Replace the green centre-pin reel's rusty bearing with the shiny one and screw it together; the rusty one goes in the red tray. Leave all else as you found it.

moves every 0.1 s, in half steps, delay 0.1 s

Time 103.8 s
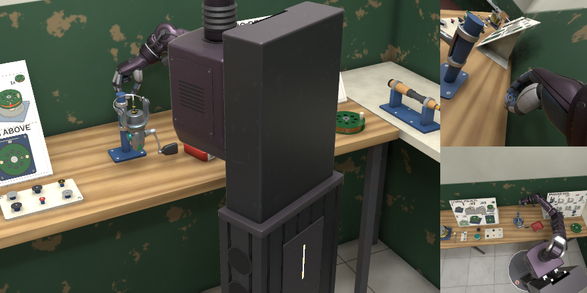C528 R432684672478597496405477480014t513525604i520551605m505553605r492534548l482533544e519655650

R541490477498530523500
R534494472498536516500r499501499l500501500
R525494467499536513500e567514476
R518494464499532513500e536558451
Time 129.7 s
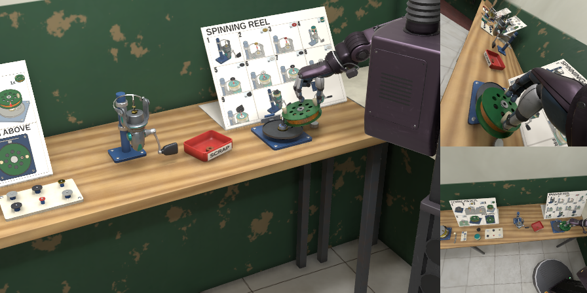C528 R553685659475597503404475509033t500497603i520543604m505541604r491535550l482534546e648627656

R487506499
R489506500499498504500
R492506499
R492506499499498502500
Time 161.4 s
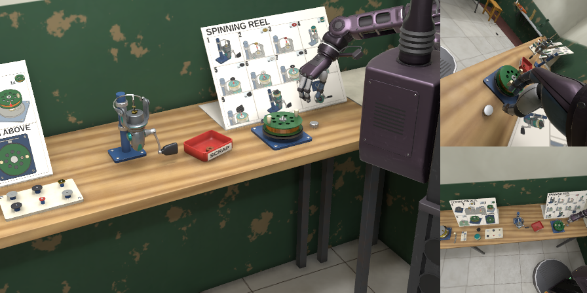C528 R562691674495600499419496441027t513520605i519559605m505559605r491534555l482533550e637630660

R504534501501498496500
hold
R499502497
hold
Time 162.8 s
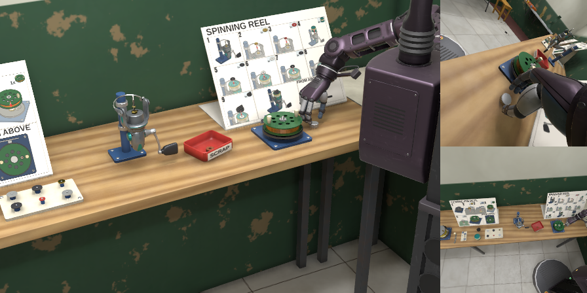C528 R564708674500600500422500437034t513516604i519563605m505563605r491534555l482533550e632636661

R499514497
hold
hold
hold
Rt500506500i500495500m500496500
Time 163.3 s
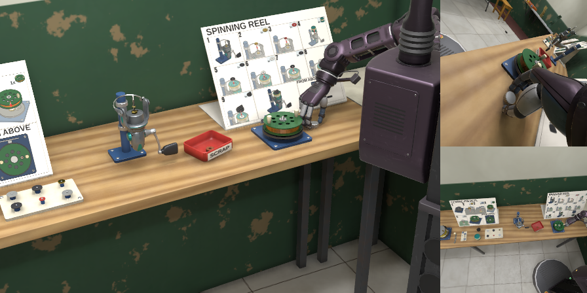C528 R564711674500600500422500437034t513516604i519563605m505563605r491534555l482533550e631637661

hold
Ri500495500m500496500
Rt500505500i500494500m500496500
Rt500504500i500494500m500496500
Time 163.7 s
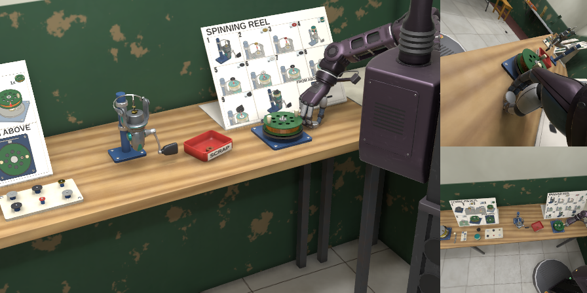C528 R564711674500600500422500437024t513522605i519558606m505559605r491534555l482533550e631637661

Rt500499500i500499500m500496501
Rm500496500
Rm500495500
Rt500502499i500498499m500499499
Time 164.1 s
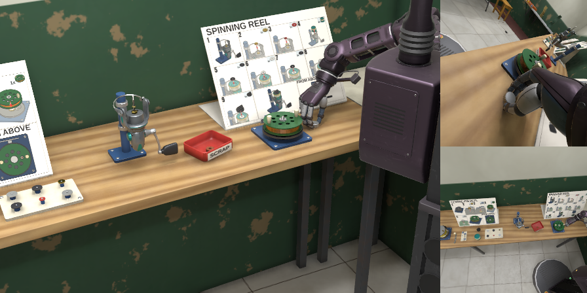C528 R564711674500600500422500437022t512521605i520556606m505554606r491534555l482533550e631637661

Rt501509498i500495499m500498499l501500499
Rt501512498i500495499m500497499r500500497l501500498
Rt501511498i499495499m500496499
R499490497t500510497i499494498m500495498l501500498
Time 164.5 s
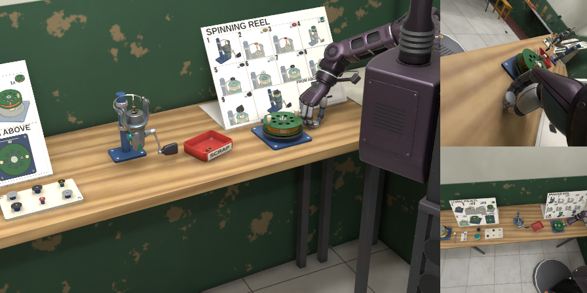C528 R564711674500600500422500437019t513523604i520555605m505554605r492534554l482533549e631637661

R499474497r500500498l501500498
R501454498500492500500r500500498
R501438498500482500500t501510498r500500498l500500498
R497428497500472500500
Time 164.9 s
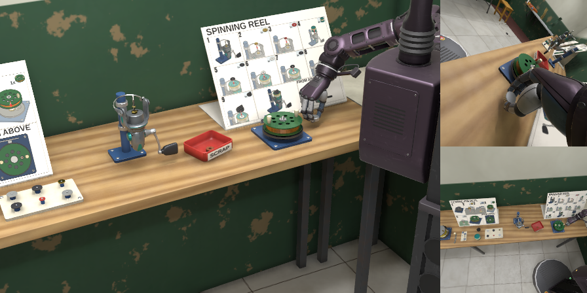C528 R564705674500600500424500435018t512523604i520554605m505553605r492534551l483533546e632636661

R489424494500466500500t501511497r500500498l500500498
R479436488500464500500t502513496i499493498m500495498r500500498e466472504
R467454479500462500500t502515496m500494498r500501498l500501498
R458474471501462498500i499492498
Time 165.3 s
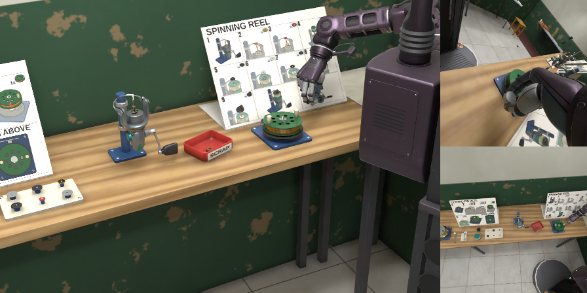C528 R561691673499600500442500419018t512523604i520554605m505553605r492533549l482533544e629631662

R449490466501462498500
R445498464500462500500r500501499l500501499
R443500463500462500500
R443500463500462500500e421496494
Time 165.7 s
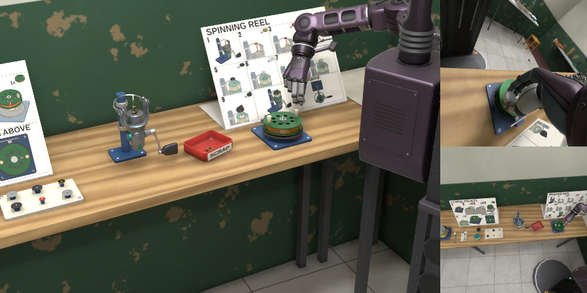C528 R551689666500600500466500406018t513524604i520554605m506553605r492535548l482534543e616630663

R445500464500464500500e415480487
R456504470500470500500r499501499l500501500e427478485
R471514480500482500500e452492490
R489518489500492500500
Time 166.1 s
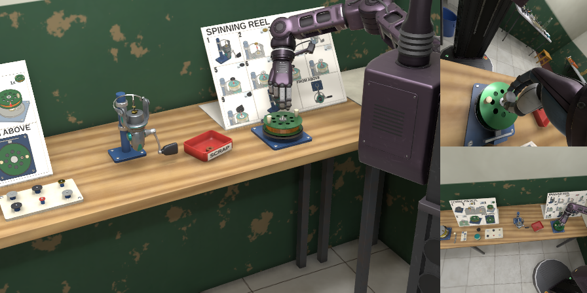C528 R540690660500600500489500401018t513524604i520554605m506553605r491535547l482535543e599627660

R498512495
hold
hold
hold
hold
